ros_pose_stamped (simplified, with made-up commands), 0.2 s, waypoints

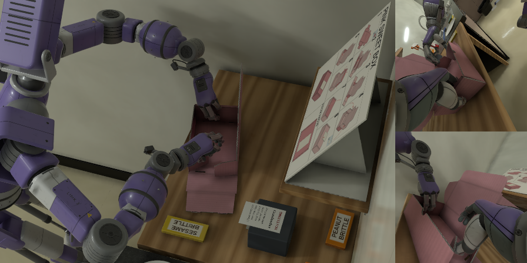R 562 -51 909, 45 37 -81, 74 35 57, 53, tips 13 13 124, 23 80 125, 6 80 125, -10 40 66. L 605 140 875, 44 -2 -90, 15 99 5, 4, tips 16 -45 123, 24 -64 124, 6 -65 123, -10 -44 55. Base. Camera 418 -1266 2304, 6 68 -73, 99 -13 -4
right_pose: {position: {x: 0.5617, y: -0.0512, z: 0.9091}, orientation: {x: 0.492, y: 0.815, z: 0.289, w: 0.104}}
right_gripper: {position: 0.0527}
right_thumb: {thumb_x: 0.0134, thumb_y: 0.0125, thumb_z: 0.1245}
right_index: {index_x: 0.0235, index_y: 0.0802, index_z: 0.1254}
right_middle: {middle_x: 0.0062, middle_y: 0.0804, middle_z: 0.1251}
right_ring: {ring_x: -0.0101, ring_y: 0.0404, ring_z: 0.0663}
left_pose: {position: {x: 0.6051, y: 0.1401, z: 0.8746}, orientation: {x: 0.076, y: 0.971, z: 0.006, w: 0.225}}
left_gripper: {position: 0.0040}
left_thumb: {thumb_x: 0.0158, thumb_y: -0.0452, thumb_z: 0.1231}
left_index: {index_x: 0.0236, index_y: -0.0637, index_z: 0.1242}
left_middle: {middle_x: 0.0063, middle_y: -0.0648, middle_z: 0.1229}
left_ring: {ring_x: -0.0100, ring_y: -0.0439, ring_z: 0.0554}
base: {forward: 0.0000, left: 0.0000, turn_left: 0.000}

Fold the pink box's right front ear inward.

right_pose: {position: {x: 0.5543, y: -0.0320, z: 0.9121}, orientation: {x: 0.492, y: 0.814, z: 0.289, w: 0.103}}
right_gripper: {position: 0.0520}
right_thumb: {thumb_x: 0.0142, thumb_y: 0.0139, thumb_z: 0.1246}
right_index: {index_x: 0.0234, index_y: 0.0804, index_z: 0.1254}
right_middle: {middle_x: 0.0062, middle_y: 0.0812, middle_z: 0.1253}
right_ring: {ring_x: -0.0101, ring_y: 0.0404, ring_z: 0.0664}
left_pose: {position: {x: 0.6050, y: 0.1422, z: 0.8644}, orientation: {x: 0.076, y: 0.973, z: 0.003, w: 0.220}}
left_gripper: {position: 0.0001}
left_thumb: {thumb_x: 0.0188, thumb_y: -0.0709, thumb_z: 0.1095}
left_index: {index_x: 0.0220, index_y: -0.0524, index_z: 0.1209}
left_middle: {middle_x: 0.0055, middle_y: -0.0574, middle_z: 0.1203}
left_ring: {ring_x: -0.0100, ring_y: -0.0434, ring_z: 0.0557}
base: {forward: 0.0001, left: 0.0000, turn_left: 0.000}
